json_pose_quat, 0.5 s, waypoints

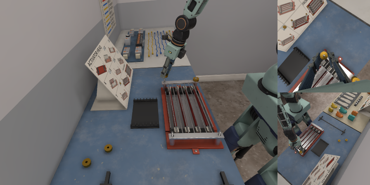R 373 -347 116, 27 -19 -94, -59 -81 -1, 29. Base. Camera 451 459 564, 8 -82 -57, -100 -4 -8
{"arm": {"position": [0.373, -0.347, 0.116], "rotation": [0.050, 0.937, -0.305, 0.163], "gripper": 0.029}, "base": [0.000, 0.000, 0.000]}

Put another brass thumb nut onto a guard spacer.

{"arm": {"position": [0.373, -0.348, 0.111], "rotation": [0.053, 0.936, -0.309, 0.158], "gripper": 0.020}}
